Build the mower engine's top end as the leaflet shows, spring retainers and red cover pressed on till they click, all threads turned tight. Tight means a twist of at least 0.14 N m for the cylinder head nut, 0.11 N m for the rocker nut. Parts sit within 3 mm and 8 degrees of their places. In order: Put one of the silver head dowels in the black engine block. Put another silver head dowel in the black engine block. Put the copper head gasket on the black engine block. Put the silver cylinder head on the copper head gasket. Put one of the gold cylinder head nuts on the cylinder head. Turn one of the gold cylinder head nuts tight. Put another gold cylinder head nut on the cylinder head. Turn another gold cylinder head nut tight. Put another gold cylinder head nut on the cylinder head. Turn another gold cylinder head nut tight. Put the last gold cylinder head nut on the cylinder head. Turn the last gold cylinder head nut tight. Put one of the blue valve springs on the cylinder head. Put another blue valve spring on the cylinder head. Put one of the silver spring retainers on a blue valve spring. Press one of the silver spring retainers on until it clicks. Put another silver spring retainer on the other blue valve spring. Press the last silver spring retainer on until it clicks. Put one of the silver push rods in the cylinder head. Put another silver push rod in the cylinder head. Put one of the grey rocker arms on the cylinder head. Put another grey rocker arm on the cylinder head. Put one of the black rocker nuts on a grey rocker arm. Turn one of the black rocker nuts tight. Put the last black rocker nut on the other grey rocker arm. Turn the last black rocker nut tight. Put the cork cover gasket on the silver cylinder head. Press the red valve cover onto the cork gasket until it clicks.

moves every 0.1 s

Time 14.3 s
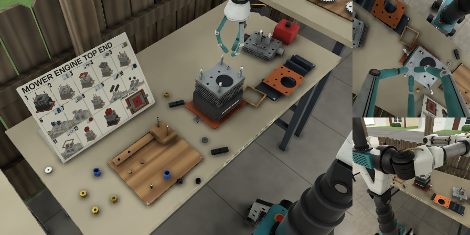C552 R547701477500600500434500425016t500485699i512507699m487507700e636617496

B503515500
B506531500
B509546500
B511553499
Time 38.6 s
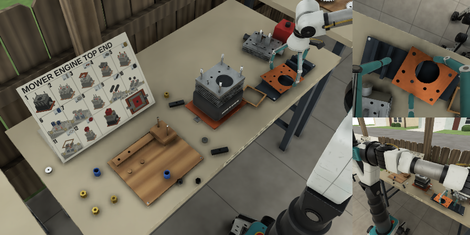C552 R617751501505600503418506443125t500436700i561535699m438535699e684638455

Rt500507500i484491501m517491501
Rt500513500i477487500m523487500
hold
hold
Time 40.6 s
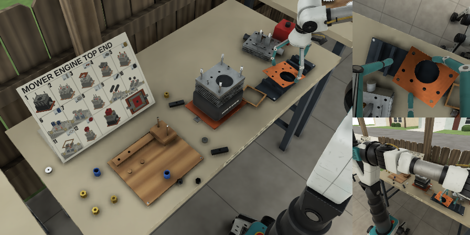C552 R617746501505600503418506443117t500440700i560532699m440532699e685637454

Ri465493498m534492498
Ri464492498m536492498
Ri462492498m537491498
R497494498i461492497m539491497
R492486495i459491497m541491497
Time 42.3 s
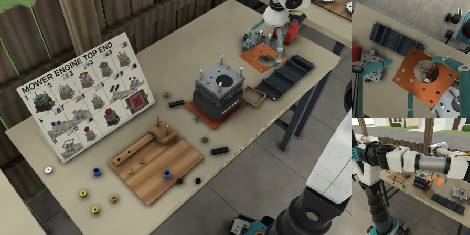C552 R583710487510599509422513438117t500440700i559532699m440532699e668633466

R449470477501497498500
R446476476502497498500i448491495
R445482475502497498500i448491495m553492495
R443488474502497498500i448492495e440465516
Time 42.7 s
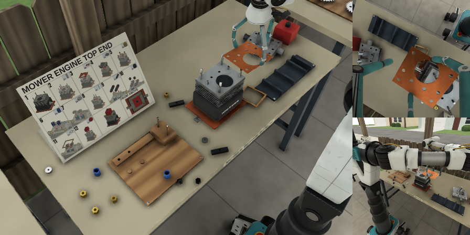C552 R567703481512599511425516436117t500440700i559532699m440532699e652630474

R443492474502497498500
R444493475502497498500i447492495
R449497477502498498500i447492494m553493494
R460504481501498498500i447493494
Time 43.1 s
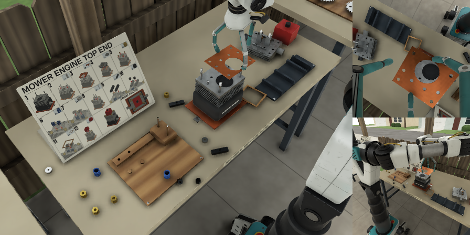C552 R550701473514598513427519434118t500440700i560533699m441533699e632620477

R472508487
R485506492i446493494
hold
Rm554493494
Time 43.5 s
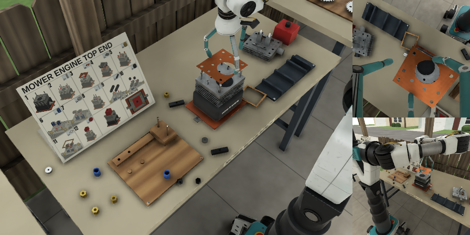C552 R545704471515598514428520434118t500440700i560533699m441533699e623620478

R500499498
Ri446493494
Rm554493494
hold
hold
Ri446493494
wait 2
R500501498501500499500
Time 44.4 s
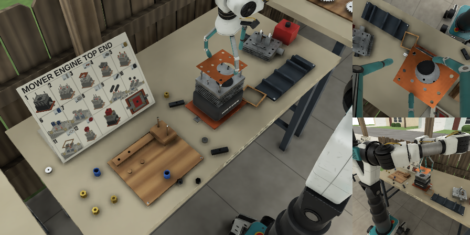C552 R545704471515598513428520434118t500440700i560534699m441534699e623620478

R500504498502500498500
R500507498m554493494
R500508499
R500506499
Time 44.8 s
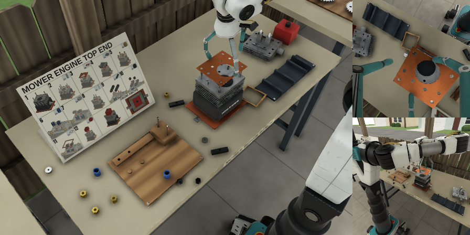C552 R545706471516597515428522434119t500440700i560534699m441534699e622621478

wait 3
Ri445493494
hold
Rm554492494
hold
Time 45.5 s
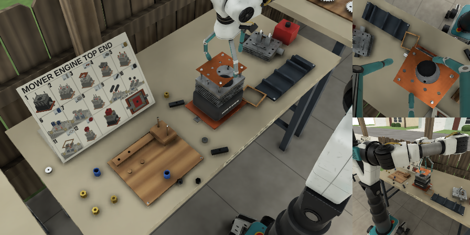C552 R545707471517597515428522434119t500440700i559534699m441535699e622621478

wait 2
R500503498
R500507498
R500511498
R500513498
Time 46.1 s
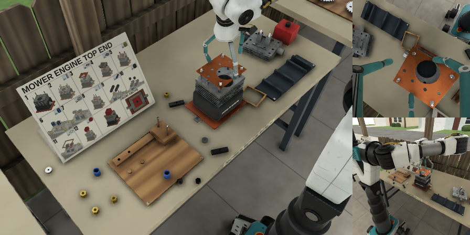C552 R545710471517597515428522434119t500440700i560534699m441535699e621622478

R500513498
R500513498e499504500
R500513499
R500513499
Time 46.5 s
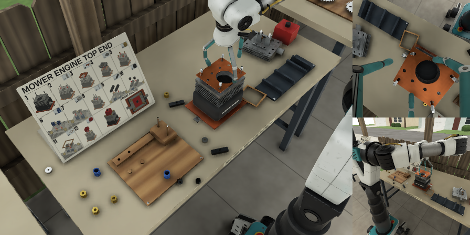C552 R545714471517597515428523434119t500440700i560534699m441535699e621624478

R500512499i445493494
R500511498
R500508498
Rt500492500i451497497m548496497
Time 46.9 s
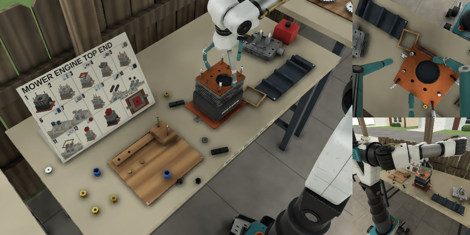C552 R545718471517597515428523434119t500440700i560534700m441535699e620625478

Rt500487500i456500498m543498499
Rt500483500i461503501m538502501
Rt500483500i468507503m531505503
Ri471507503m528505503
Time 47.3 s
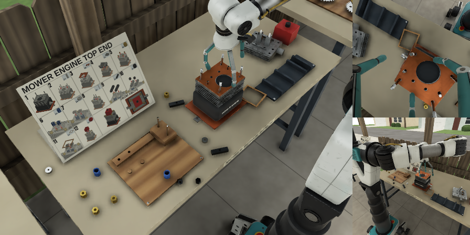C552 R545718472517597515428523434135t500419700i559537702m441538702e620625479

Ri474508502m525505502
Ri477508501m522506501
Ri480509500m519506501
Ri483509499m516506500
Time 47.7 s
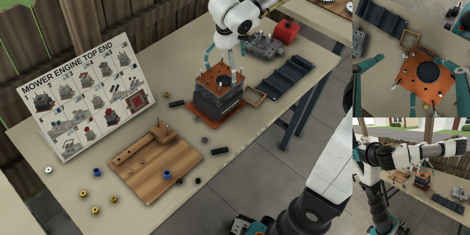C552 R545718472517597515428522434138t500416700i559539703m441539703e620625478

Ri485509499m513506500
Ri488509499m510507499
Ri491509499m507507499
Ri493509499m505508499
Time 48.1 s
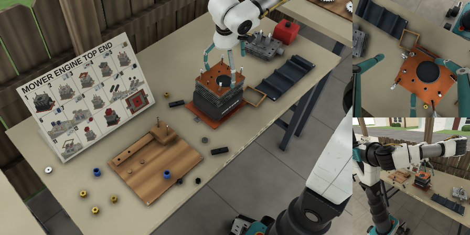C552 R545718472517597515428522434141t500416700i559544702m441541702e620625478

Ri495509498m502507498
Ri497508498m500507498
R500499498i499507499m498507498
R500489498i501504499m497507498
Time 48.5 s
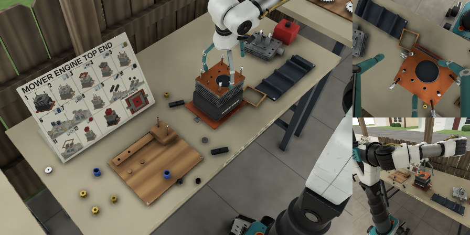C552 R545718471516598515428522434147t500416700i559551700m440548700e620625478

R500479498i504502500m493501499
R500478499i509495500m490496500
Ri511491500m490492500
Ri509491500
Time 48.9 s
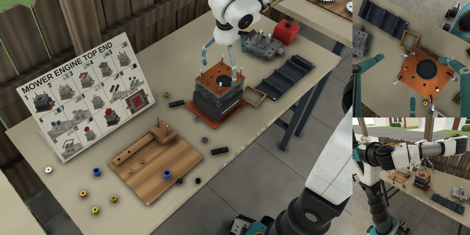C552 R545712471516598515428522434154t500416700i569545700m429544700e621623478

Rm497497500
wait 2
Rt500499500i501500500m499500500
Rt500496500i504502500m497501500
Rt500492500i507504500m493503500
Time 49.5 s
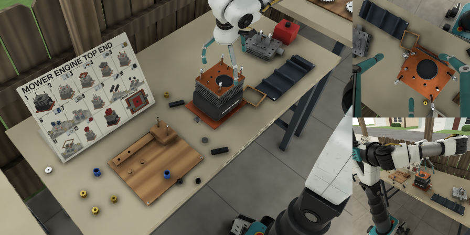C552 R545712471516597515428522434161t500413700i575544700m425543700e621623478

Rt500490500i509505500m491505500
Rt500492500i507504500m493504500
hold
hold
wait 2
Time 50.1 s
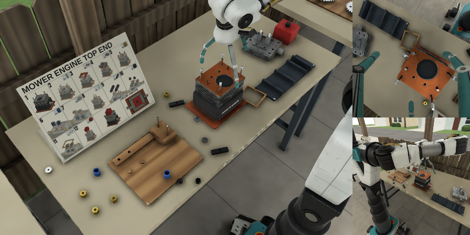C552 R545712471516597515428522434175t500403700i584548700m416548700e621623478

R508494510502512502500
R517489523503526505500
R526484537505541508500
R533482545505549510500e548501495
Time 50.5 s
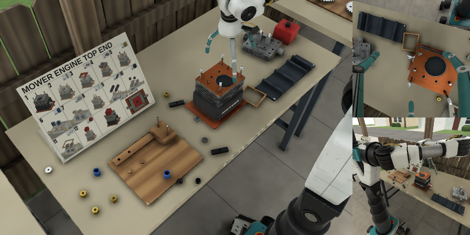C552 R550709479515598514412520457175t500403700i584549700m416548700e627624478

R535483549505554510500
R536485550505556510500
R536491550505557510500
R536497550505557509500
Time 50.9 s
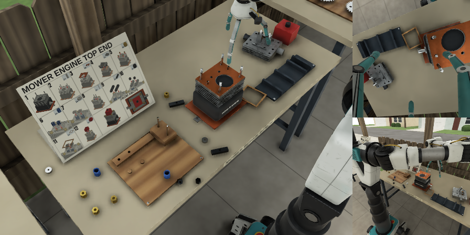C552 R560706494511599510402510515175t500403700i584548700m416548700e641625476

R536506551504557509500e532509492
R536515551503557508500
R536523551503557508500
R536529551502557507500
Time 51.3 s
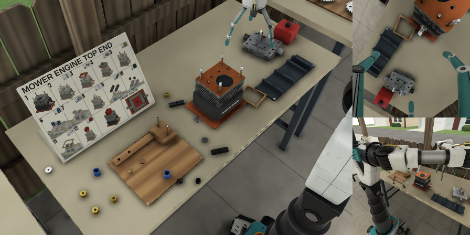C552 R571711511508599507428501569175t500403700i584548700m416548700e650628474

R537534551502557507500
R537535551502557506500
R537536551501557506500e503511500
R536536551501558505500e497509501
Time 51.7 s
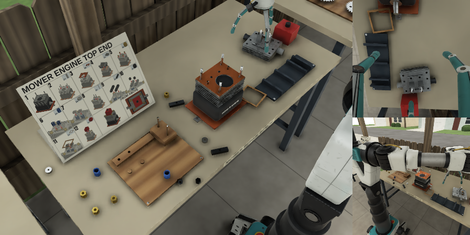C552 R582722527505600503482498598175t500403700i584548700m416548700e654632473

R536536551500558505500e493508502
R536535550500557505500e487510505
R533532547500553504500e482510506
R530527540500546503500e481510506
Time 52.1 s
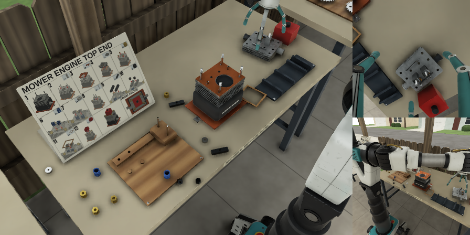C552 R592733542501600500541499591175t500403700i584548700m416548700e651634474

R520518527500531502500
R511509514501517501500
hold
hold
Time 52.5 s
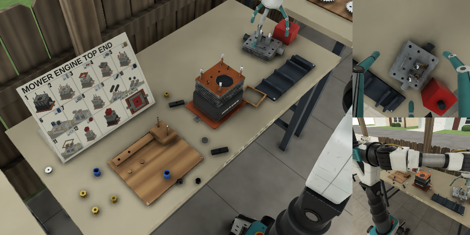C552 R596737548500600500559500581175t500403700i584548700m416548700e647636475

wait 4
R500498497
hold
hold
hold
R500510498
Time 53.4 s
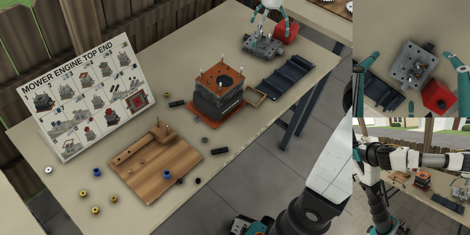C552 R596737548500600501559500581175t500403700i584548700m416548700e648636475

R501521498
R501531497
R501532498
R501529498500500500500
